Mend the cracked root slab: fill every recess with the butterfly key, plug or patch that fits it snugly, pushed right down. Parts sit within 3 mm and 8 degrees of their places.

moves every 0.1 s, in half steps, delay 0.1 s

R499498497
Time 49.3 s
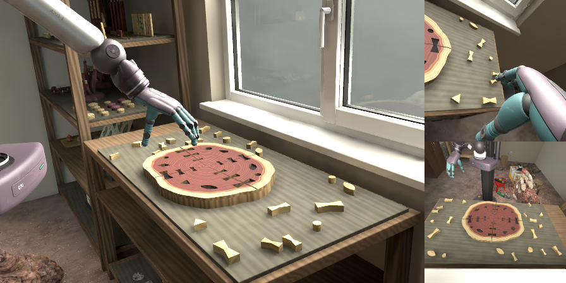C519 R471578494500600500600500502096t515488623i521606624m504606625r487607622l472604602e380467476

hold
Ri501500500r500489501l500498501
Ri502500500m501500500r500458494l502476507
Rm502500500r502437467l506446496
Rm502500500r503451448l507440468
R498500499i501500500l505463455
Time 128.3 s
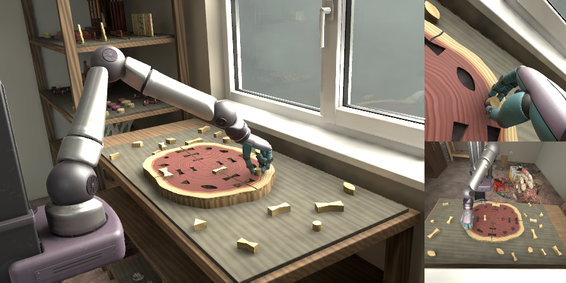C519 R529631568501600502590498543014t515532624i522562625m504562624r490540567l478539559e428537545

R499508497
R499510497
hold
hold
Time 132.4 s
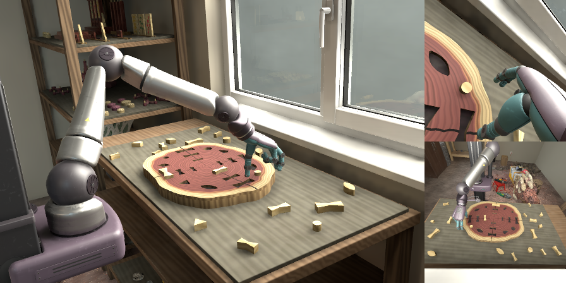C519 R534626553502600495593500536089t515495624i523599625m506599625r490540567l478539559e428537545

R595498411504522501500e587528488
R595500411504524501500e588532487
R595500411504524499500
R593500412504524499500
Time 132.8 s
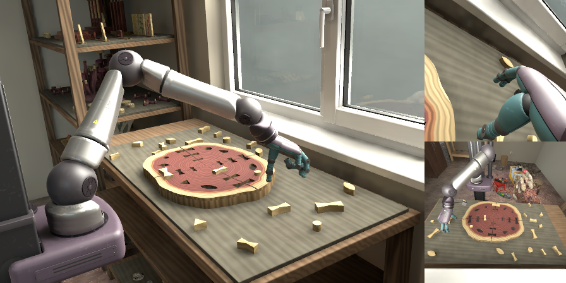C519 R552626537500600497598501522089t515494624i523599625m506599625r490540567l478539559e446543543

R590502415504522499500
R583506421504520499500
R571514432503518499500
R557520446503514499500
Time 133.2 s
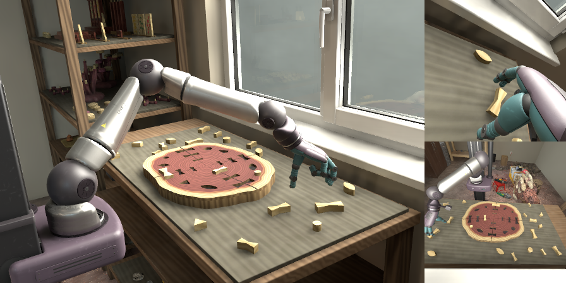C519 R565626526500600499599500511089t515494624i523599625m506599625r490540567l478539559e456548541

R539526461503510499500
R524528475
R512524485500504500500
R505518493
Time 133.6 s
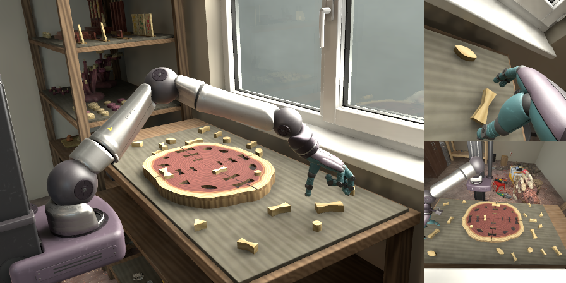C519 R573631518500600500600500504089t515494624i523599625m506599625r490540567l478539559e465554538

hold
hold
hold
hold
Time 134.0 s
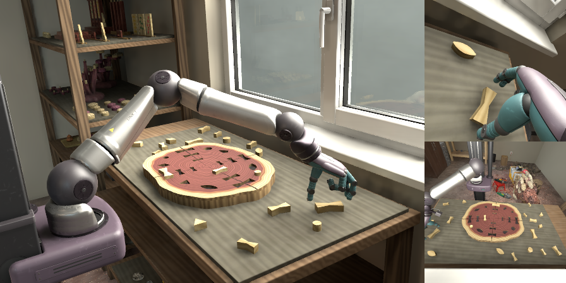C519 R574632518500600500600500503089t515494624i523599625m506599625r490540567l478539559e466555538

hold
R499510497t500505500i500494500m500495500
R499520497
R499530497t500504500i500494500m500495500
R500532500t500504500i500494500m500495500
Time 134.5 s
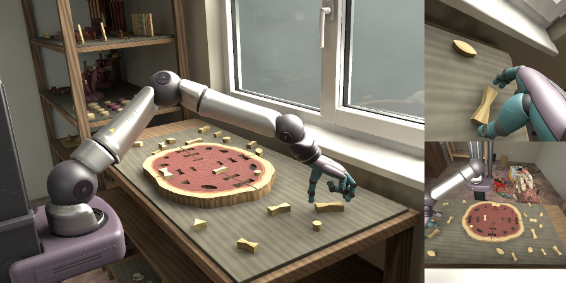C519 R574635518500600500600500503079t515499624i523593625m506594625r490540567l478539559e466556538

R500528500t500505500i500494500m500495500
R500518500i500494500m500495500
R499508497t500504500i500494500m500495500
Rt500499500i500499500m500495500
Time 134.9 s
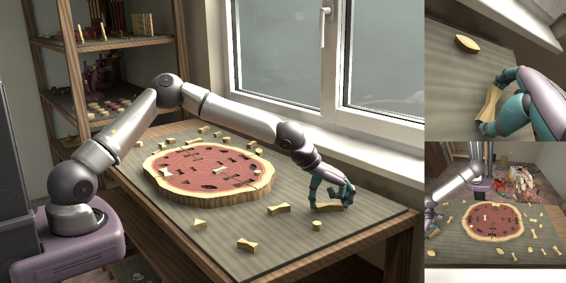C519 R574639518500600500600500503069t515503624i523587625m506588625r490540567l478539559e467558539

Rt500501500i500499500m500499500r500500499
Rt500511500i500495500m500497499r500500498
Rt501520500i500491500m500494499r500500497l501500497
Rt501525499i499488500m500490499r500500497
Rt501523499r500500497
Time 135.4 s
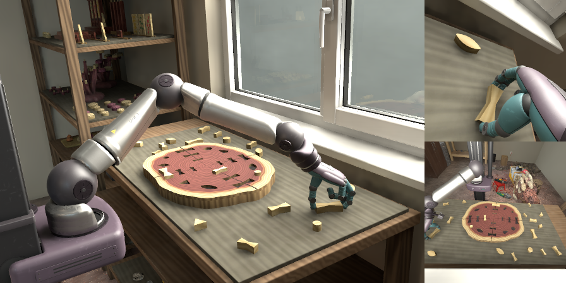C519 R574639518500600500600500503067t515504624i524586625m506587625r490540565l479539558e467558539

Rt501524499i499487500m500489499r500500497l500500498
Rr500500497l500500498
Rt502524498i499487499r500500497l500501498
R498488499
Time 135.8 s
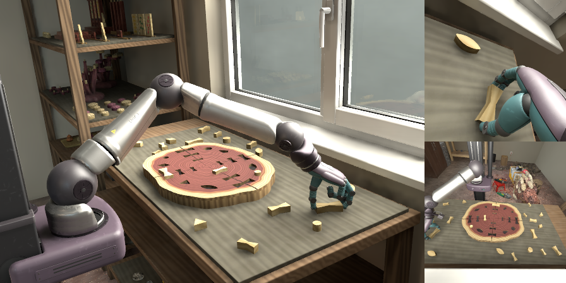C519 R574639518500600500600500503066t515504625i524586626m506586625r490540560l479540555e467558539

R498464499r500501497l500501498
R496438501501498498500
R488420504501496498500e475462493
R473424516500492500500r500501499l500501498
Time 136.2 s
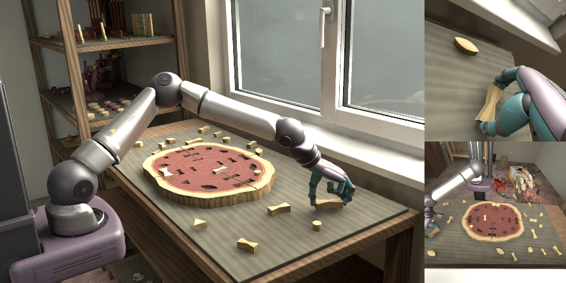C519 R574635518500600500600500503066t515504624i524586625m506586625r490541558l478541553e466556538

R456438527500488500500
R435460539499482502500
R415480553499476502500r499501499
R400492560499470502500
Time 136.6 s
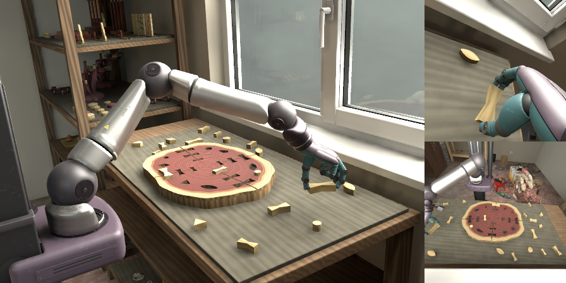C519 R566624522500600500599500511066t515504624i524586625m506586625r490542557l478542551e456546539

R394498566502468501500
R391498567502468501500e418436486
R391498567502468501500e420440480
R391498567499468502500e421446476
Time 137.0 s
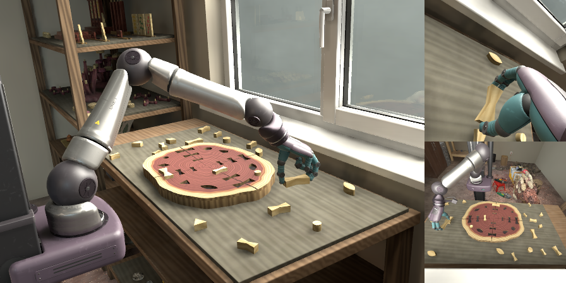C519 R551623532500600500597500526066t515504624i524586625m506586625r490542556l478542551e446538538

R391500567499468502500e424452475
R394502566499468502500
R398504561499470502500
R408508555499474502500
